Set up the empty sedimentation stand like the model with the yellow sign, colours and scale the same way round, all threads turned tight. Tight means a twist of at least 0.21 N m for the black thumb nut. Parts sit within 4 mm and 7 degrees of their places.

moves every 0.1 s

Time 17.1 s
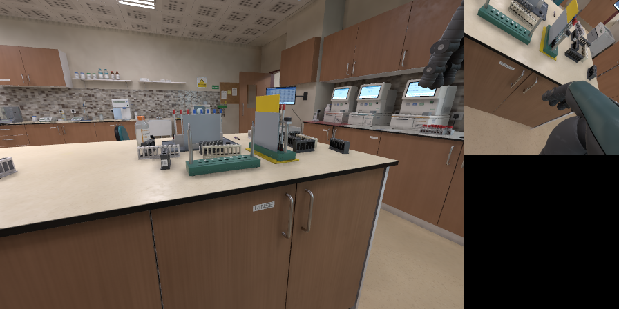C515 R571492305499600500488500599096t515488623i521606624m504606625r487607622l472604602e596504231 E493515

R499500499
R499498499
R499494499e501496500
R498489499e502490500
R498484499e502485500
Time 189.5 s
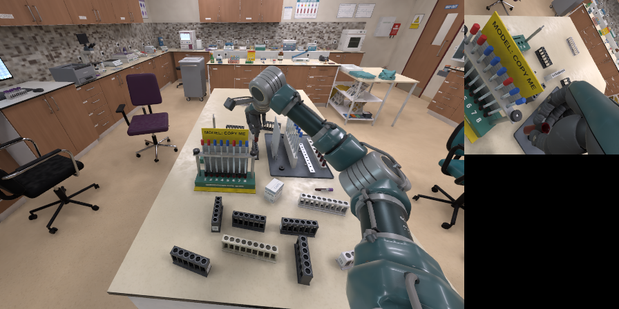C536 R520582398520598506473500596006t516538624i521559623m504559621r488568622l472571609e577570323 E471535

B525553483
B527556482
B529559481
B530561481
B531563480
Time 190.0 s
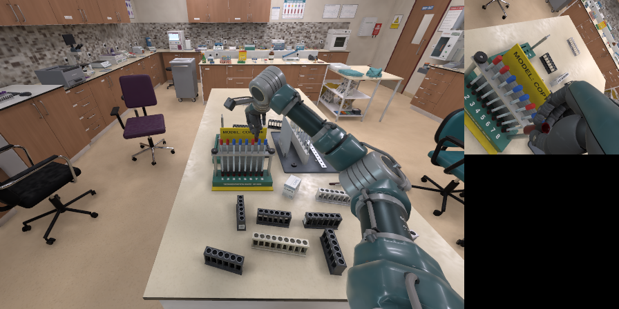C536 R520582398520598506473500596006t516538624i521559623m504559621r488568622l472571609e578570324 E471535

B532565479
B533566478
B533567478
B534567479
B534568479
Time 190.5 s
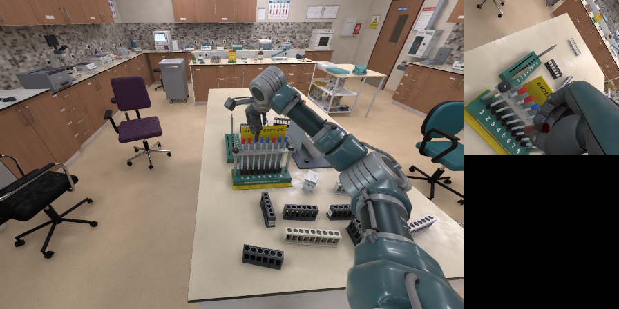C536 R521582398520598506473500596006t516538624i521559623m504559621r488568622l472571609e578570324 E471535

B533567479
B532566478
B532565479
B531563479
B530561480
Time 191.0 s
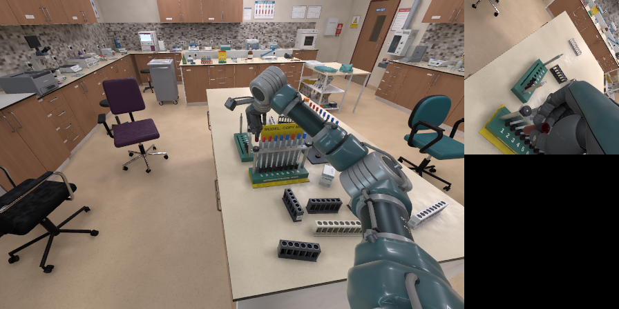C536 R521582398520598506473500596006t516538624i521559623m504559621r488568622l472571609e578570324 E471535

B529558481
B527556482
B525552483
B524549485
B522545486
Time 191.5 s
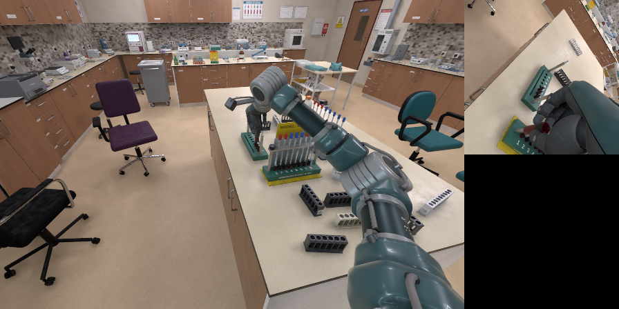C536 R521582398520598506473500596006t516538624i521559623m504559621r488568622l472571609e578570323 E471535

B520541487
B518536488
B516532490
B513527491
B510522493
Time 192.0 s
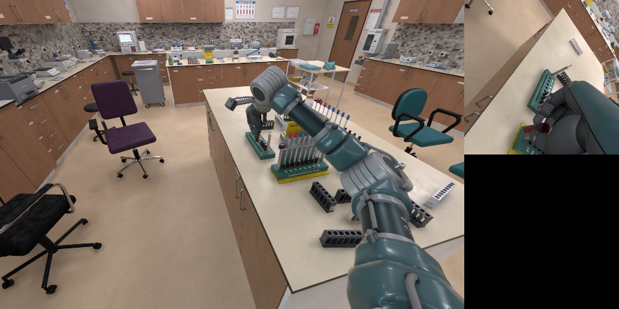C536 R521583398520598506473500596006t516538624i521559623m504559621r488568622l472571609e577570323 E471535

B507517495
B505511496
B503506498
B502502499
B505500498
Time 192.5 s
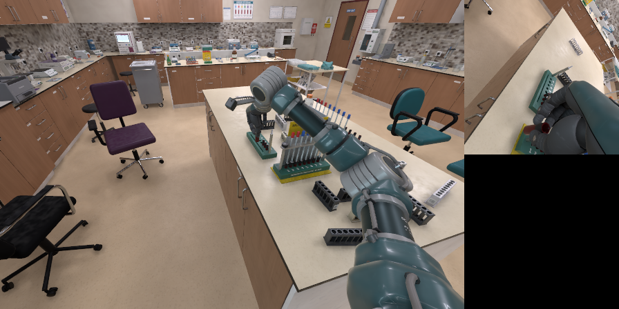C536 R521583398520598506473500596006t516538624i521559623m504559621r488568622l472571609e576570323 E471535

B512500496
B519501494
B525502493
B530503491
B535503489
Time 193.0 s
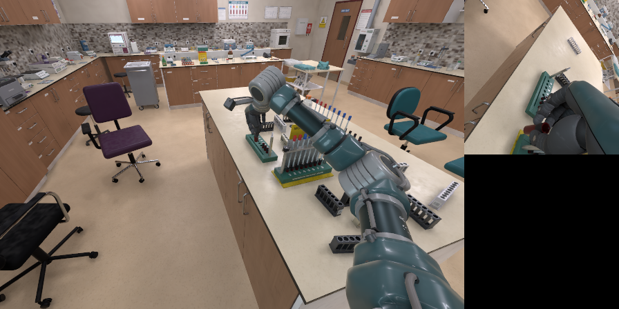C536 R520583398520598506473500596006t516538624i521559623m504559621r488568622l472571609e575570322 E471535

B540503487
B544503486
B547503485
B549503485
B551503484
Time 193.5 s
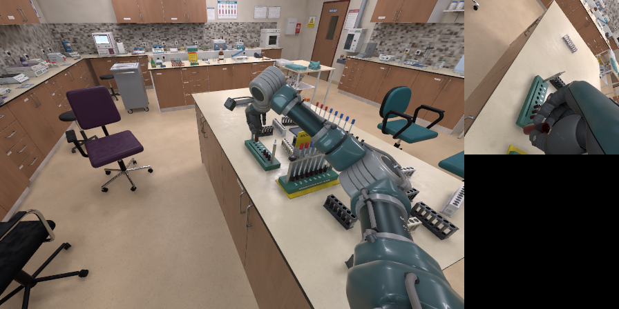C536 R521583398520598506473500596006t516538624i521559623m504559621r488568622l472571609e576570321 E471535

B552503484
B552503483
B551503484
B550504484
B548504485
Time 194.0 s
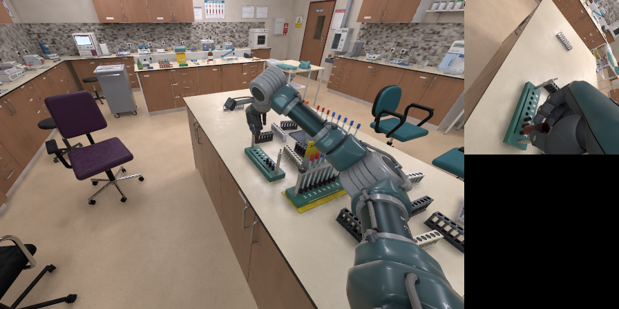C536 R521583398520598506473500596006t516538624i521559623m504559621r488568622l472571609e576570321 E471535

B546503485
B542502487
B538502488
B533502489
B528502491
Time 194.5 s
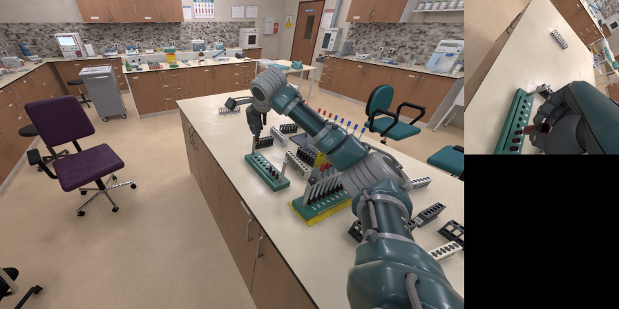C536 R521583398520598506473500596006t516538624i521559623m504559621r488568622l472571609e576570321 E471535

B523502493
B517502495
B510501497
hold
hold
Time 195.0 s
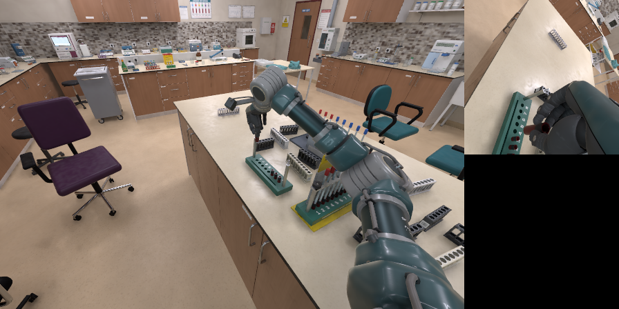C536 R521582397520598506473500596006t516538624i521559623m504559621r488568622l472571609e576570322 E471535

hold
hold
hold
R499490499
R500480498
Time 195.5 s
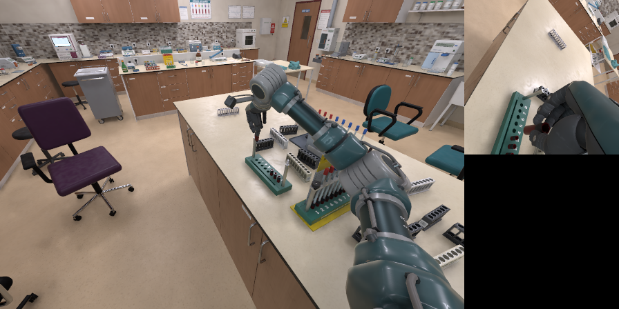C536 R521580398520598506473500596006t516538624i521559623m504559621r488568622l472571609e575570323 E471535

R500476497
R499480497
R499488498
hold
R500499498
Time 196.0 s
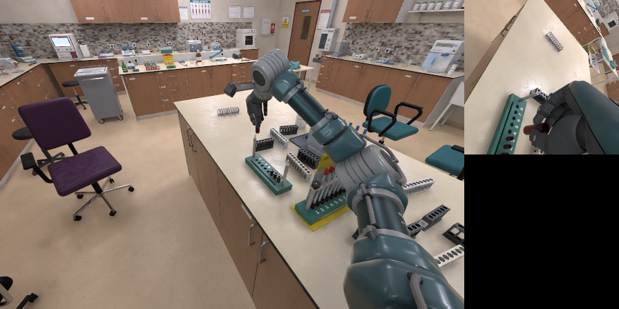C536 R521573398520598506473500596006t516538624i521559623m504559621r488568622l472571609e572567324 E471535

hold
hold
hold
B501497499
B506489498
B512478497
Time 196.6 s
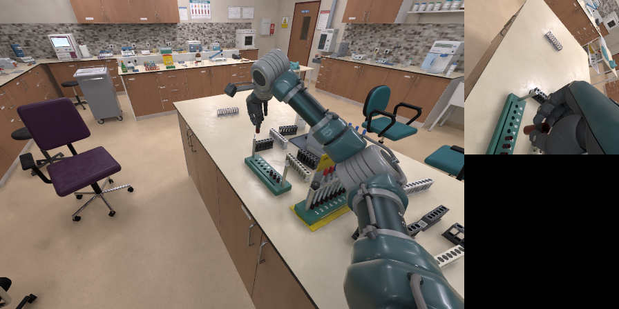C536 R521573398521598506473500596006t516538624i521559623m504559621r488568622l472571609e573567326 E471535

B516470496
B516469496
B513474496
B508485498
hold
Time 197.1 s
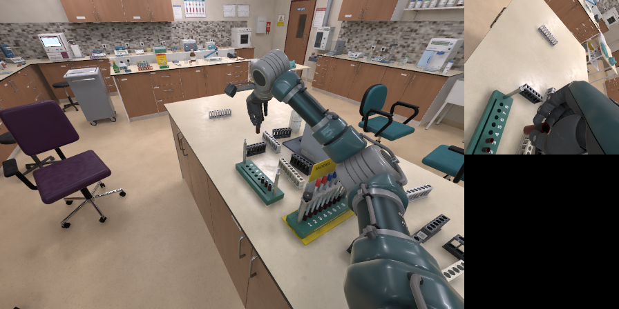C536 R520574397520598505473500596006t516538624i521559623m504559621r488568622l472571609e571567322 E471535

hold
hold
hold
hold
hold
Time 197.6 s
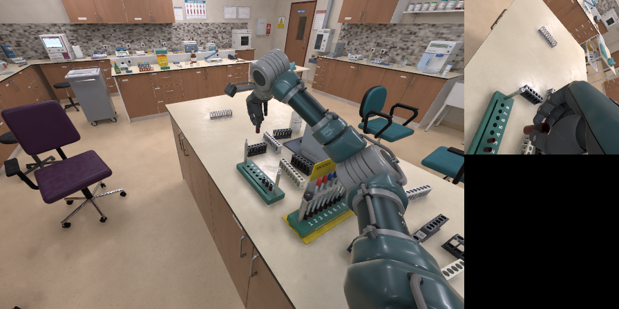C536 R521573398520598506473500596006t516538624i521559623m504559621r488568622l472571609e573567325 E471535

hold
hold
hold
hold
R501508501500503500500
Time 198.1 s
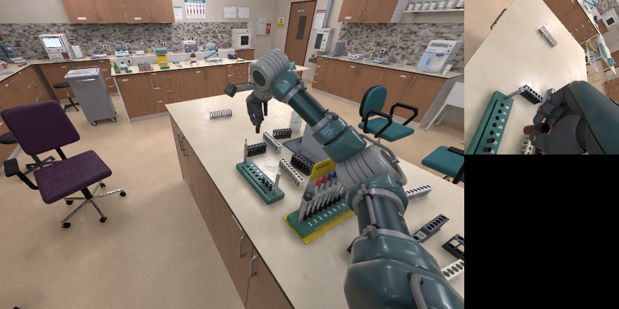C536 R521573398520598506473500596006t516538624i521559623m504559621r488568622l472571609e573567324 E471535

R503518504500507501500
R505529506500510502500
R506536508500513502500
R507543510500516502500
R507547512500517502500
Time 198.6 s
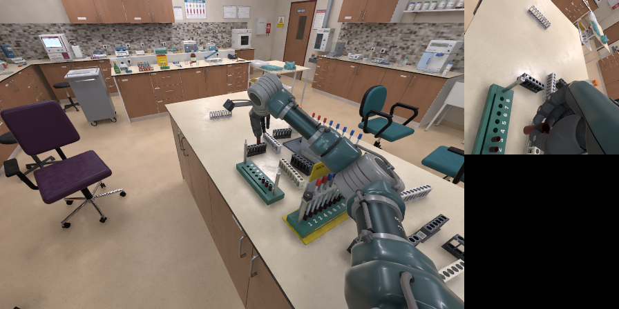C536 R524590402518598502493500600006t516538624i521559623m504559621r488568622l472571609e573573323 E471535

R507549512499517502500
R507549511499518503500
R508549511500518503500e491515501
R508549511500518502500e489514501
R508548511500517502500
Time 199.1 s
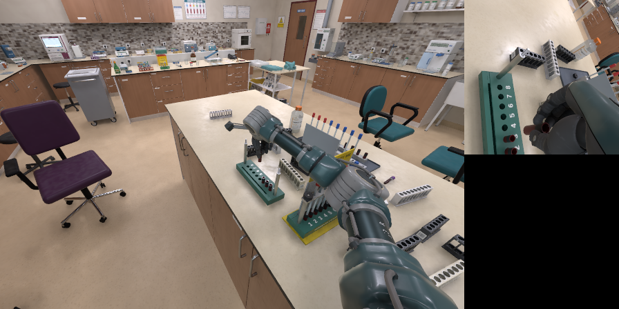C536 R528616409512599495525502597006t516538624i521559623m504559621r488568622l472571609e569581323 E471535

R507549511500517502500
R507546510500516502500
R506542508500514502500
R505534505501510502500
R503524503501507501500
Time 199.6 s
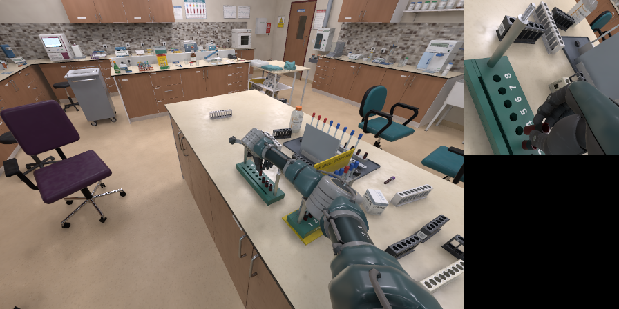C536 R531640415506599492550504587006t516538624i521559623m504559621r488568622l472571609e560590324 E471535

R501512501
hold
hold
hold
hold
hold
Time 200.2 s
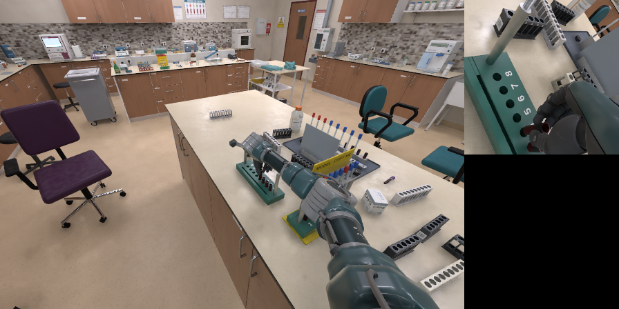C536 R531644416506599492552504585006t516538624i521559623m504559621r488568622l472571609e558591324 E471535

R500499498499500501500
R500501498497500503500
R500502498497500503500
R500503498498500502500
R500504498
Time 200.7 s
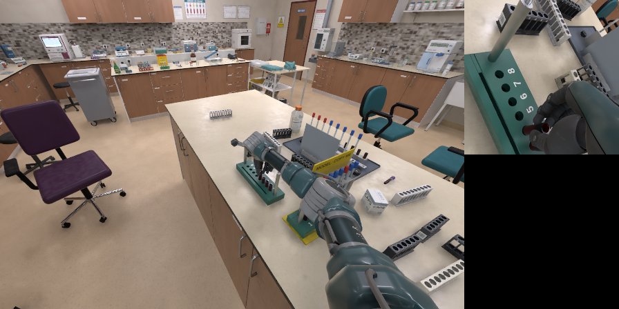C536 R532645415502599488552509585006t516538624i521559623m504559621r488568622l472571609e557591325 E471535

R500505498
R500505498
R500505498
R500505498
R499505498
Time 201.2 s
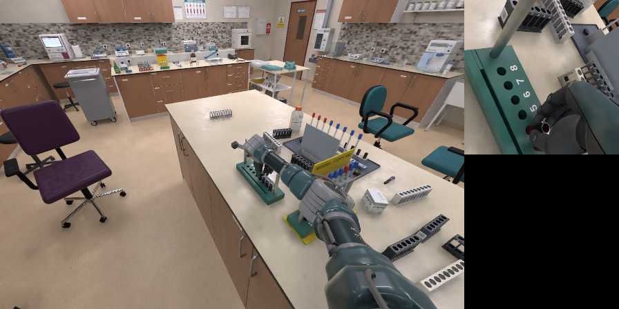C536 R532648415502599488552509585006t516538624i521559623m504559621r488568622l472571609e556592324 E471535

R499505498
R500505498
R500503498
hold
hold
R500499498t500507498i500496499m500497499
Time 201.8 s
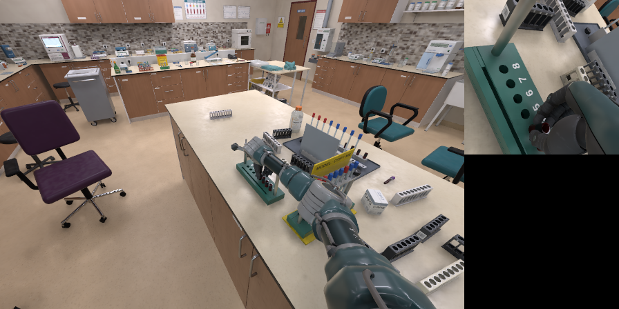C536 R532650416502599488552509585006t516538624i521559623m504559621r488568622l472571609e556593324 E471535

Rt500502500i500499500m500499500
R500497498t500499500i500501500m500501500r500501500l500501500
R500496498t500499500i500502500m500502500r500502500l500502500
R500492498t500498500i500502500m500502500r500503500l500503500
R499488497t500498500i500503500m500503500r500503500l500503500
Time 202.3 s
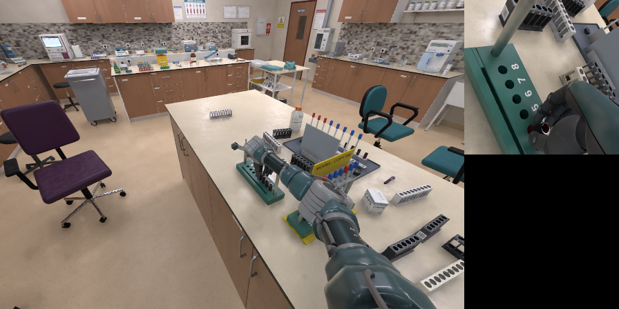C536 R532649415502599488552509585010t516536625i521561623m503561621r488570622l472572609e556592324 E471535

R495480492t500496500i500504500m500504500r500504500l500504500
R491472485t500494500i500504501m500505502r500501500l500501500e511491501
R488464477t499493500i500504501m500504503r500499500l500499500
R487461471t499494500i500502501r500496500l500496500
R489461465i500502501m501501502r500496500l501496500
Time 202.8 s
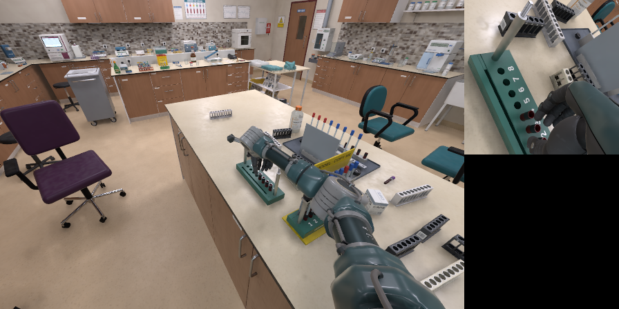C536 R527634407502599489552509585023t516528625i521566624m503567624r488571622l472573609e564588323 E471535

R494463461
R499466458m500501501
R502469458
R502475464
R502482472499500499500
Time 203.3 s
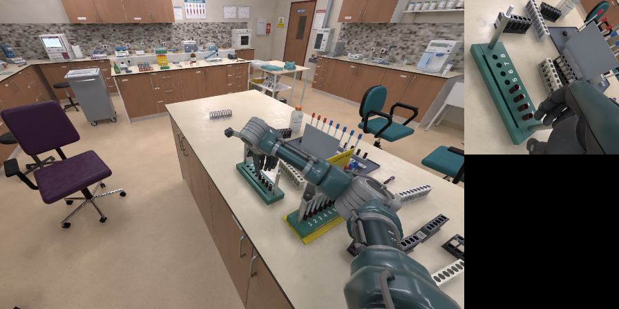C536 R527617387502599489552509585026t515526625i521567625m504568625r488569622l473571609e576585319 E471535

R501490484
hold
hold
hold
hold
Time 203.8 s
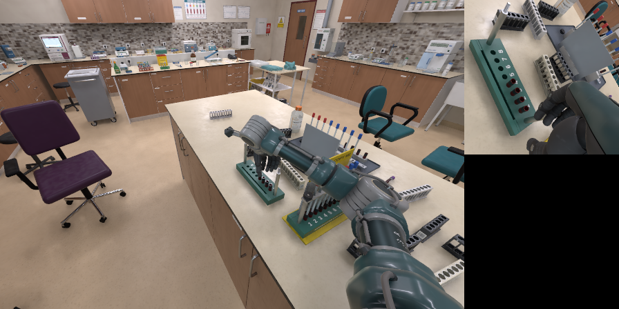C536 R527615384503599488552509585026t515526625i521567625m504568625r488569622l473571609e578584318 E471535

B495500502
B486501504
B475501508
B465501510
R501498495 B456501513
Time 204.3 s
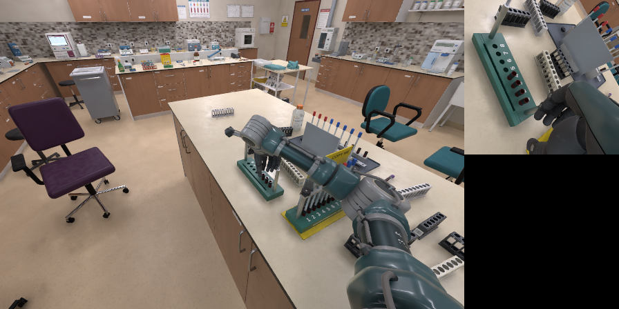C536 R528615382503599488552509585026t515526625i521567625m504568625r488569622l473571609e579584316 E471535

B449501516
B443501518
B439502519
B436502520
B434501521
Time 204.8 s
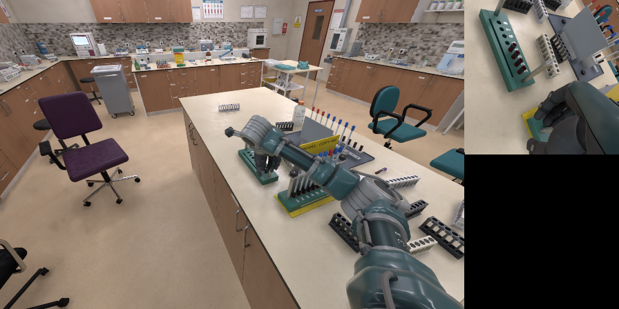C536 R527615383503599488552509585026t515526625i521567625m504568625r488569622l473571609e578584318 E471535

B434501521
B435501520
B439501519
B444501518
B450501516
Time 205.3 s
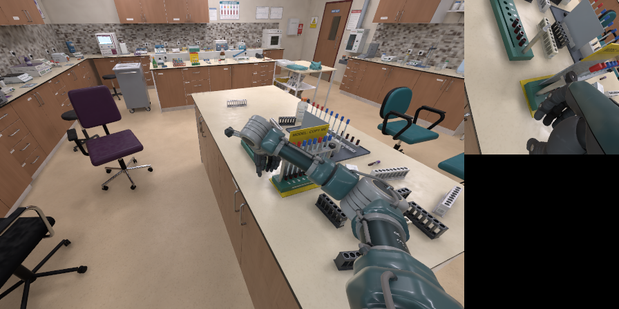C536 R527615384503599488552509585026t515526625i521567625m504568625r488569622l473571609e577584319 E471535

B457501513
B466501511
B476501508
B486501505
hold
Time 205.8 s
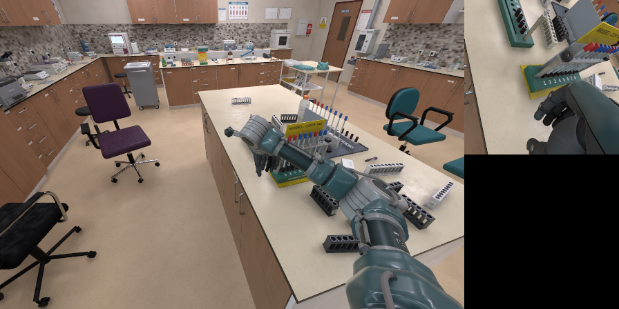C536 R527615384503599488552509585026t515526625i521567625m504568625r488569622l473571609e577584319 E471535

B499498501
B498495501
B496492503
B494488504
B492485505
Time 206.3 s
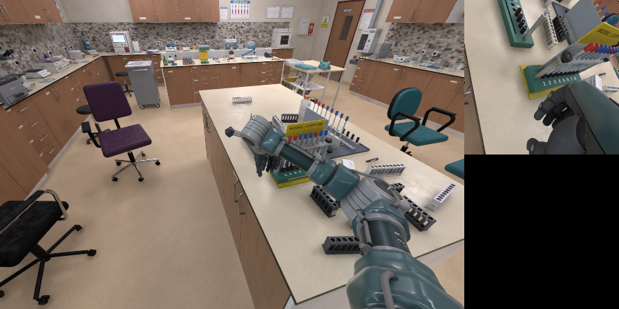C536 R528615383503599488552509585026t515526625i521567625m504568625r488569622l473571609e579584318 E471535

B490482506
B489480507
B488477509
B487474510
B486471510
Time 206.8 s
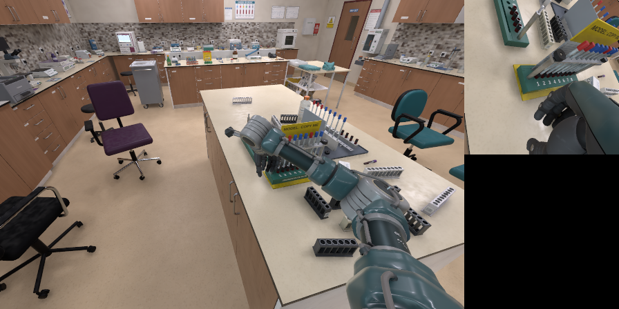C536 R528615383503599488552509585026t515526625i521567625m504568625r488569622l473571609e578584318 E471535

B485468511
B484466512
B483463513
B481461513
R499499498 B480459514
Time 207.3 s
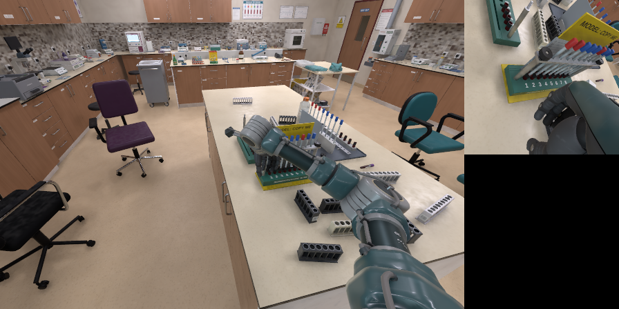C536 R528615383503599488552509585026t515526625i521567625m504568625r488569622l473571609e578584318 E471535

B479458515
B479456516
B478454516
B477452517
B477451517
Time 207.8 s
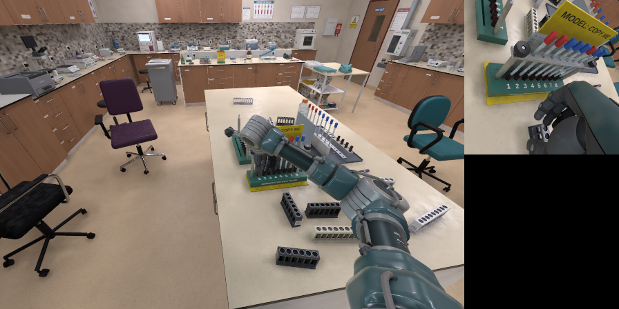C536 R527615383503599488552509585026t515526625i521567625m504568625r488569622l473571609e578584318 E471535

B476451518
B476450518
B475449518
B475448518
B475448518
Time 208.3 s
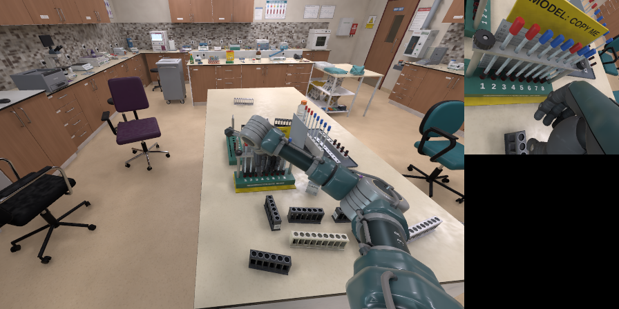C536 R527615383503599488552509585026t515526625i521567625m504568625r488569622l473571609e578584318 E471535

B476448518
B475448518
B475448518
B475449518
B476450518
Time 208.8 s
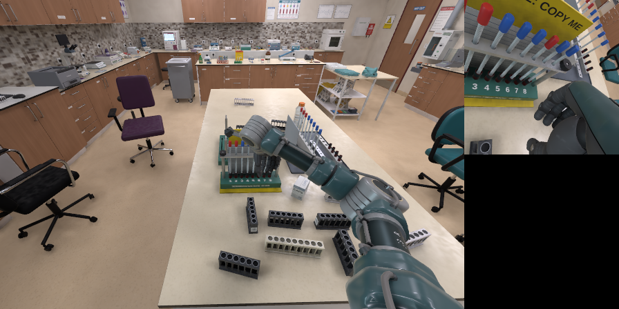C536 R527615383503599488552509585026t515526625i521567625m504568625r488569622l473571609e577584318 E471535

B477450518
B477451517
B477453517
B478455516
B479456516
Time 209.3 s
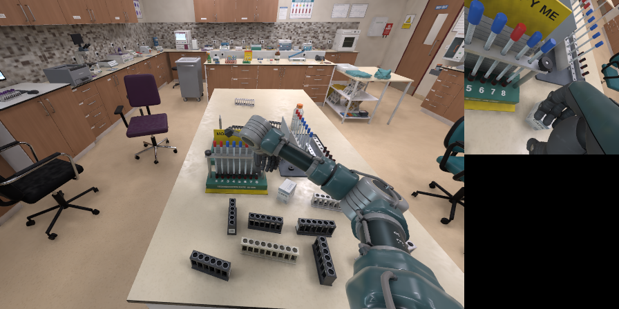C536 R527615383503599488552509585026t515526625i521567625m504568625r488569622l473571609e577584318 E471535

B480458515
B480460514
B481462513
B483464513
B484466512
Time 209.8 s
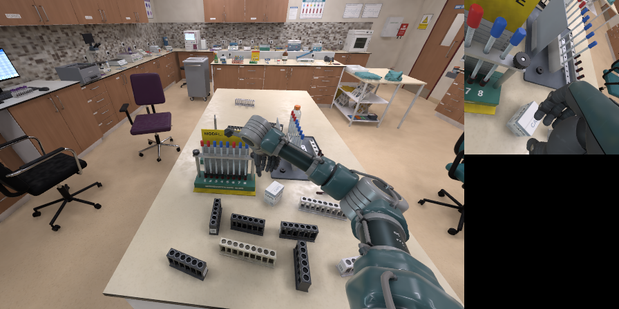C536 R527615383503599488552509585026t515526625i521567625m504568625r488569622l473571609e577584318 E471535

B485468511
B486471510
B488474509
B489478508
B490481507
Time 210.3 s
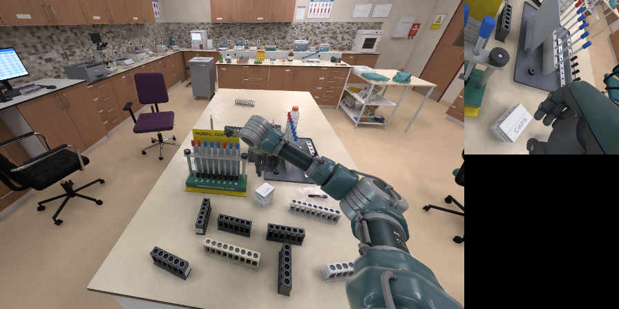C536 R527615383503599488552509585026t515526625i521567625m504568625r488569622l473571609e577584318 E471535

B491483506
B493486505
B495489504
B496492503
hold
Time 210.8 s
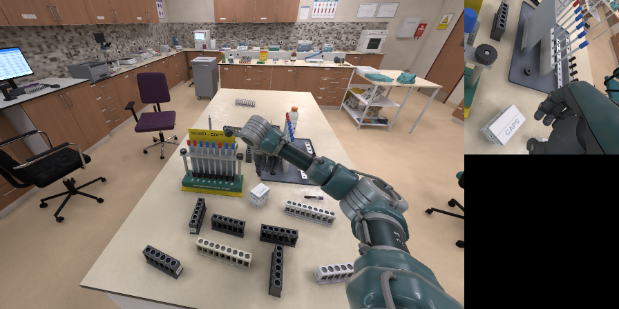C536 R527615383503599488552509585026t515526625i521567625m504568625r488569622l473571609e577584318 E471535

B499498501
B497497501
B493494503
B488490505
B483486506
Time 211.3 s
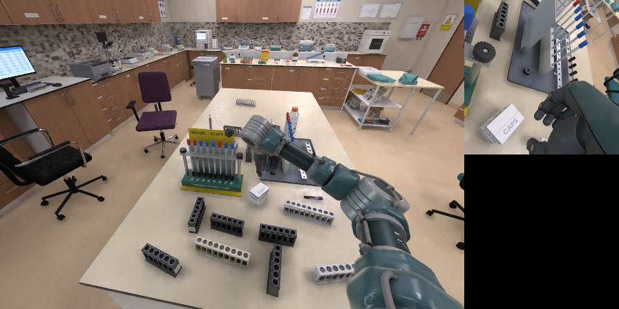C536 R528615383503599488552509585026t515526625i521567625m504568625r488569622l473571609e579584317 E471535

B478482508
B474479510
B470476512
B466473514
B463469515
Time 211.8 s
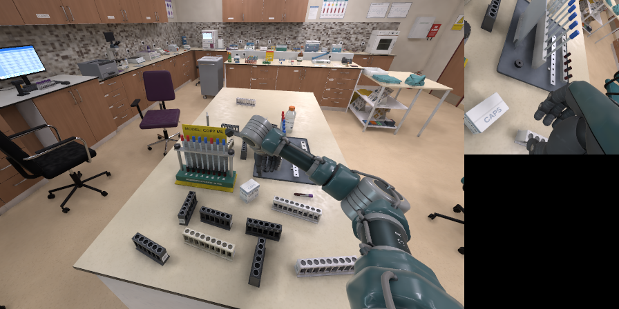C536 R528615383503599488552509585026t515526625i521567625m504568625r488569622l473571609e579584318 E471535

B460466517
B457463518
B453461519
B451459520
B449457521
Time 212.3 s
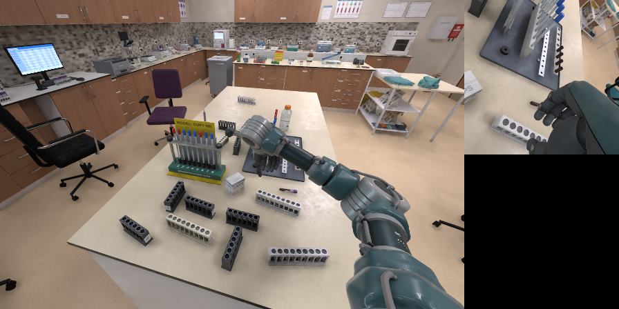C536 R528615383503599488552509585026t515526625i521567625m504568625r488569622l473571609e578584318 E471535

B447455522
B445454522
B444453523
B443452523
B443452523
